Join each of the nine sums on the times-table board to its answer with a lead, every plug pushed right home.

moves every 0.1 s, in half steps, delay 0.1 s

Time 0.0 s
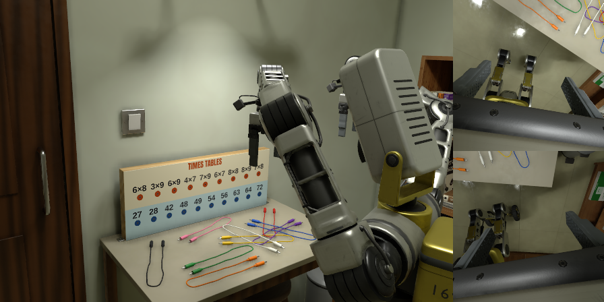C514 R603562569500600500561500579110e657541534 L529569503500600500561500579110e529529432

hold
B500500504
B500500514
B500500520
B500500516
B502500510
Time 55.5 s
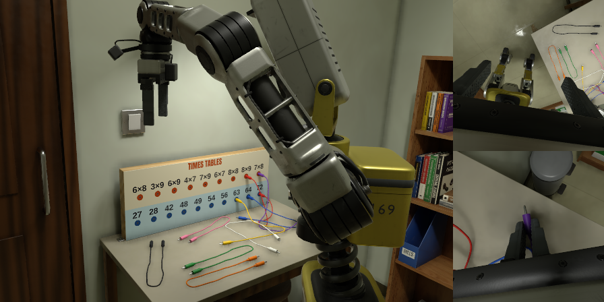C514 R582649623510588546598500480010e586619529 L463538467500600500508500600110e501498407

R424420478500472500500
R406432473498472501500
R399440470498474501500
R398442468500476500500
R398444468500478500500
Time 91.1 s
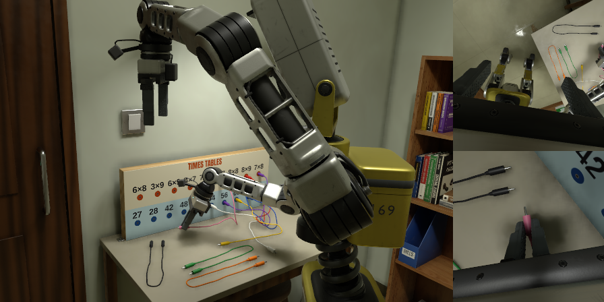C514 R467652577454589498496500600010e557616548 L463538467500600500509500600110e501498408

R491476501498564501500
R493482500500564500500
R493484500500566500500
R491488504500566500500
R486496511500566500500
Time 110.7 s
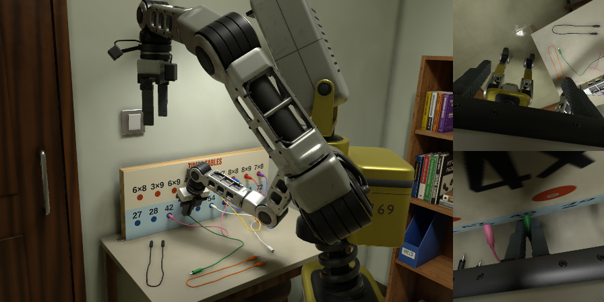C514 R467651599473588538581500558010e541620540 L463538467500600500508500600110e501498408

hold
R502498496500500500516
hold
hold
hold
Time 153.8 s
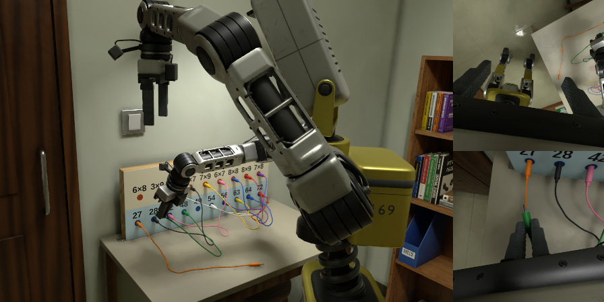C514 R448630554465589530565500576010e531580571 L463538467500600500508500600110e501498408

R438470555500548500500
R448486553501530502500
R463498546501512502500
R480502527
hold
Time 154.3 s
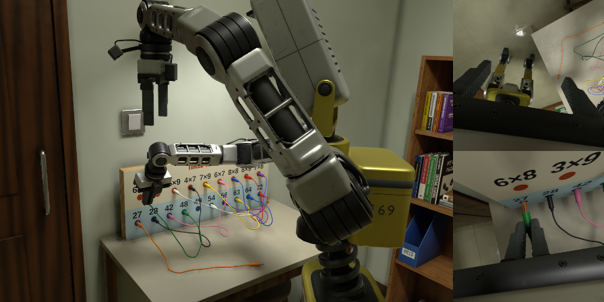C514 R436627566473589538582500558010e520582565 L463538467500600500509500600110e501498408

hold
hold
hold
R494502509
R489500516
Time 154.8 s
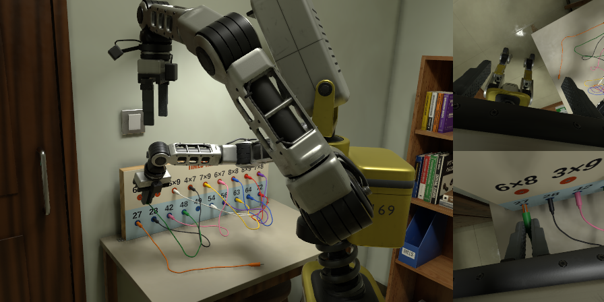C514 R436627567472588538581500558010e520582565 L463538467500600500509500600110e501498408

R486500519
R485500517
R486500516
R489500516
R486498519
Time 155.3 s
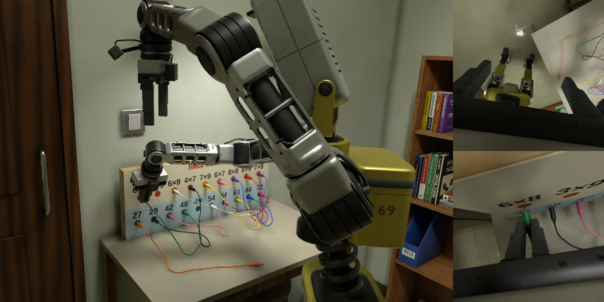C514 R433627571473589537581500558010e518582564 L463538467500600500509500600110e501498408

R484498523
R481498526
R479500530
R481500526
R485500521
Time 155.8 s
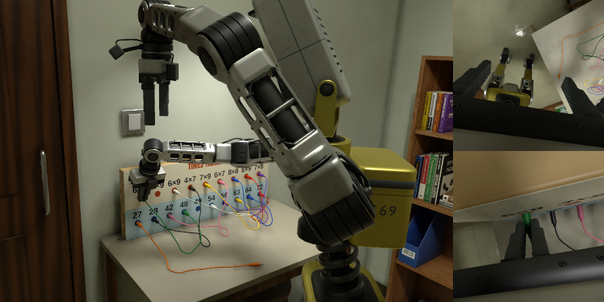C514 R431627573475590536581500558010e516581563 L464537466500600500509500600110e501498407

R492500510506500506500
R502500499
R502500496
hold
hold
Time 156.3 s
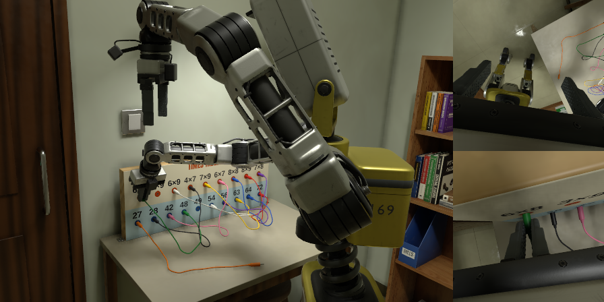C514 R431627573473588538581500558010e517582564 L463538467500600500509500600110e501498408

hold
R502500496500500500516
hold
hold
hold
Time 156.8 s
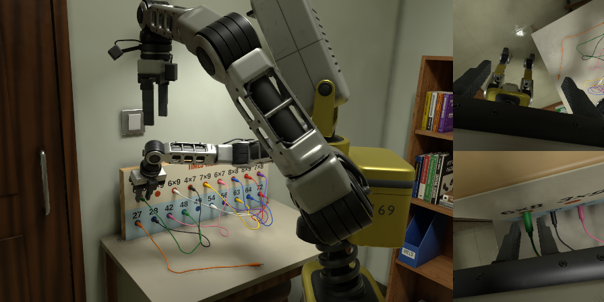C514 R432627572473588538581500558026e518582564 L463538467500600500509500600110e501498408

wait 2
R511482491500492500508
R520468480500480500500
R530472473500460500500
R535486473499444498500e563476538
R536496474499436498500e567470538
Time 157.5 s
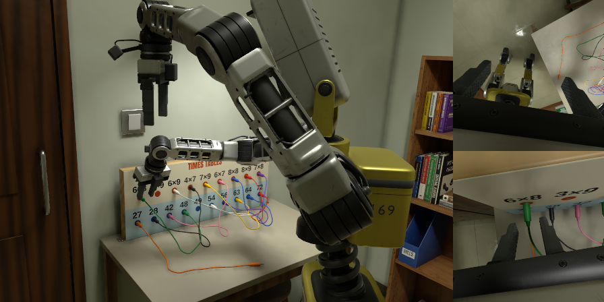C514 R436622568465588532567500574034e527578570 L463538467500600500509500600110e501498408

R536502474500434500500
R536506474500434500500
R537506476500436500500
R535508477499436498500
R538510478499434498500
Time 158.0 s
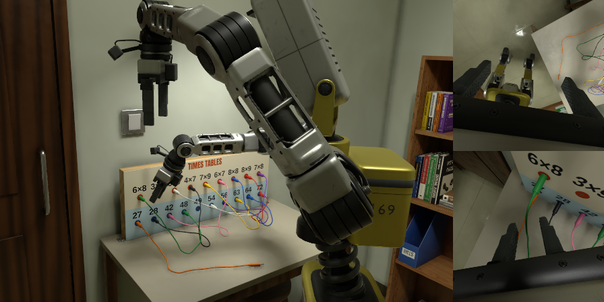C514 R446623561454588507514500599034e542570576 L463538467500600500509500600110e501498407

R538510478500434500500
R538510478500434500500
R540510477500434500500
R542512480500434500500
R542510480500434500500
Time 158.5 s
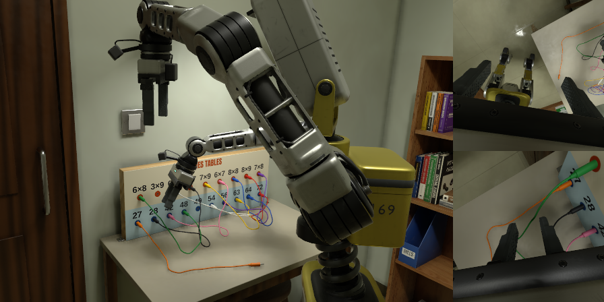C514 R456625555458588479455500589034e550565578 L463538467500600500509500600110e501497407

R544510479500434500500
R544510479500432500500
R545512481500434500500
R545510481500434500500
R543510482500434500500
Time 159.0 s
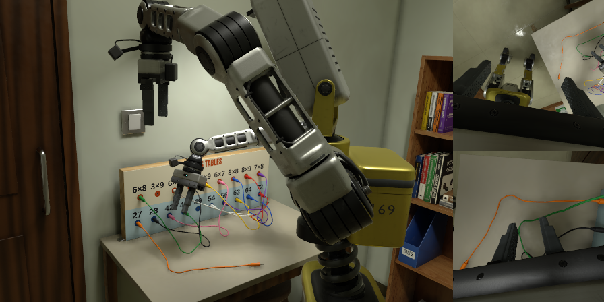C514 R468628550478588459412500548034e550565578 L463538467500600500509500600110e501497407

R544510483500434500500
R545512485500434500500
R545512485500434500500
R545510485500434500500
R546510487502434499500
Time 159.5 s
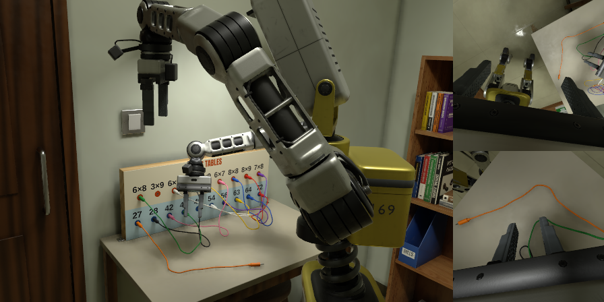C514 R480631545505588453401500488034e547569577 L463538467500600500509500600110e501497407

R546510487502434499500e483508496
R545510488500434500500
R544510491500434500500
R544514491500434500500
R544514491500436500500
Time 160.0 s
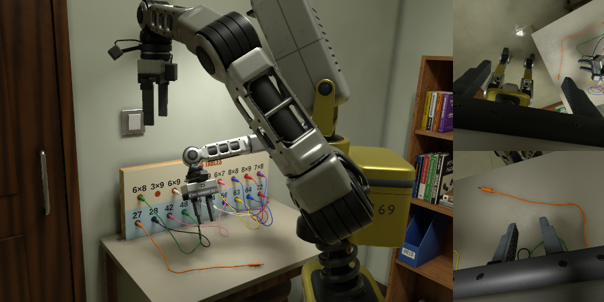C514 R492634542531589465426500433034e544572576 L463538467500600500509500600110e501497407

R546516490500436500500
R545518492500438500500
R541524493499450498500
R533528493499464498500
R518518495500480500500
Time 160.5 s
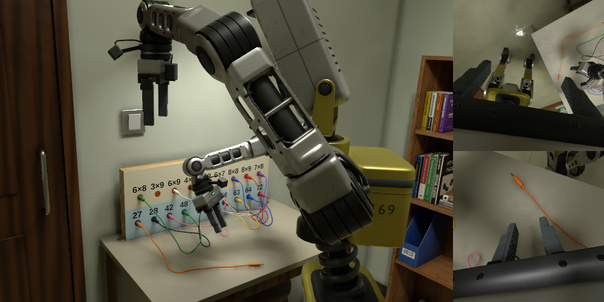C514 R503639540545588486470500405034e543574576 L463538467500600500509500600110e501497407

R506506498
hold
hold
R522512493
R543526486
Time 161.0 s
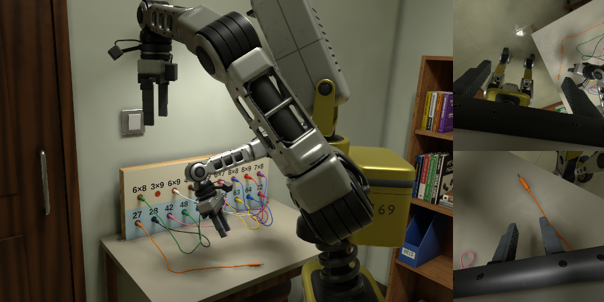C514 R505641539545588488475500403034e544574576 L463538467500600500509500600110e501497407

R568540480
R579550478
R569550482
R546542487
R522524493
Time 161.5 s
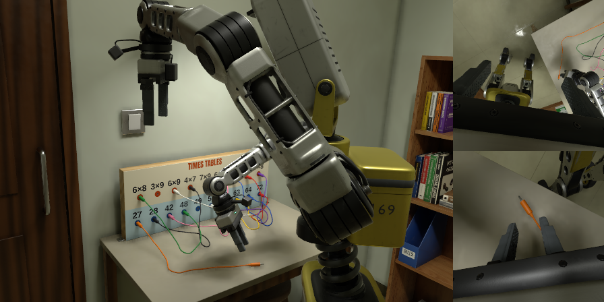C514 R522652534545588488475500403034e551572577 L463538467500600500509500600110e501497407

hold
hold
hold
R507514500
R515530497
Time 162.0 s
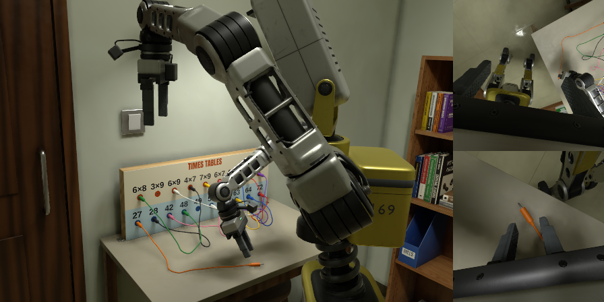C514 R525655533545588488475500403034e551572577 L463538467500600500509500600110e501497407

R520540494500498500500
R521540496
R517532496
R508520497
R504510500
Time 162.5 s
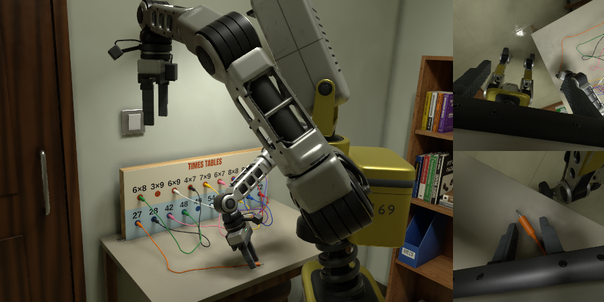C514 R529664532545588489476500403034e551576576 L463538467500600500509500600110e501497407

hold
R503502501500500500466
hold
hold
hold
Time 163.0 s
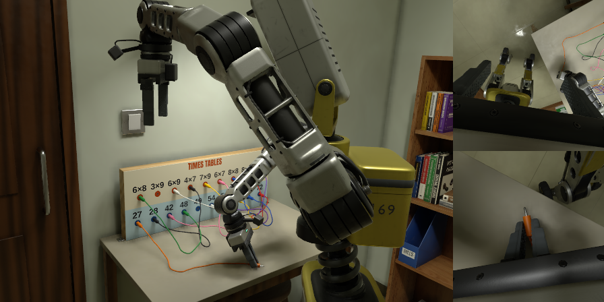C514 R529664532545588489476500403010e551576576 L463538467500600500509500600110e501497407

hold
hold
R498480501500506500500
R492456503500514500500
R477444505500534500500
R465448508499552498500
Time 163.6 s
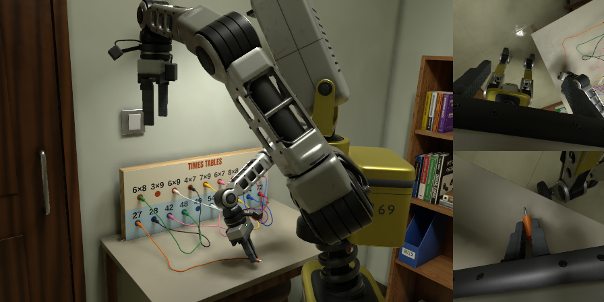C514 R527657533543589483464500407010e553570578 L463538467500600500509500600110e501497407

R457458511499562498500
R456468509500564500500
R456474509500564500500
R455478512500564500500
R455482515500564500500
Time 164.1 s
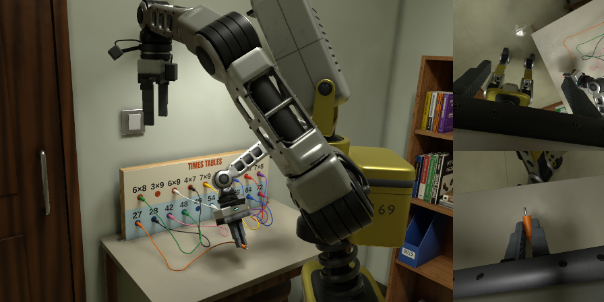C514 R515648536527588462418500442010e557560579 L463538467500600500509500600110e501497407

R455484515500564500500
R455484515500564500500
R454484513500562500500
R455484515500562500500
R453484516500564500500
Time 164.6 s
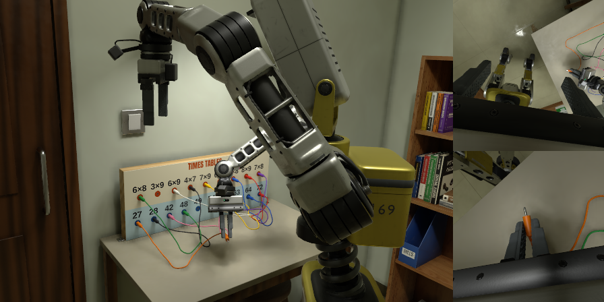C514 R503644540502588453400500498010e560553579 L463538467500600500509500600110e501497407

R454484518500564500500
R454484518500564500500
R454484520501564502500
R454484520501564502500e511488498
R455484522500564500500
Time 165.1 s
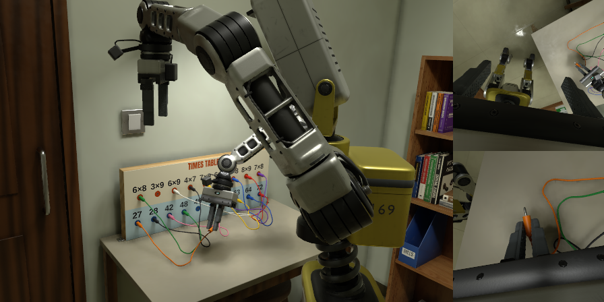C514 R491639545475588461416500554010e562548578 L463538467500600500508500600110e501498407

R455482522500564500500
R458484523500564500500
R458484523500564500500
R458482523498566501500
R459484524498566501500
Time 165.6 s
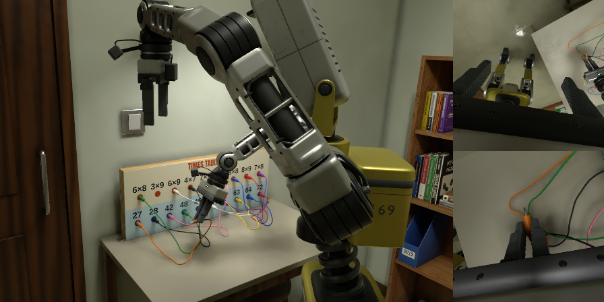C514 R479635551457588482460500592010e562548578 L463538467500600500509500600110e501498408

R459484524500566500500
R459484524500566500500
R460482526500566500500
R461484528500564500500
R461484528500564500500
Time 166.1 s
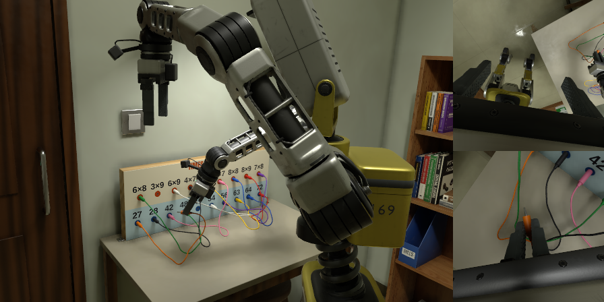C514 R468630558454588509518500598010e557557579 L463538467500600500509500600110e501498408

R460484530500566500500
R458484532500566500500
R458488534500564500500
R452490543500560500500e435554480
R450492551500554500500
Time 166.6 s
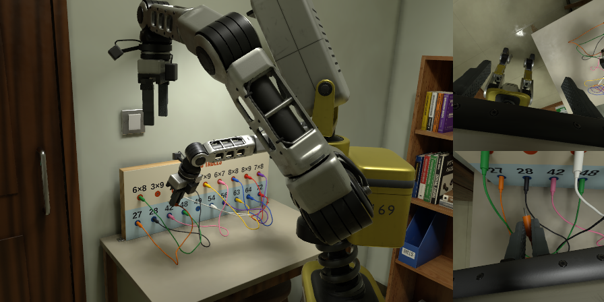C514 R457627568467588532570500571010e543574576 L463538467500600500508500600110e501498407

R454498551501536502500
R466504543501516502500
R481504526500504500500
hold
hold
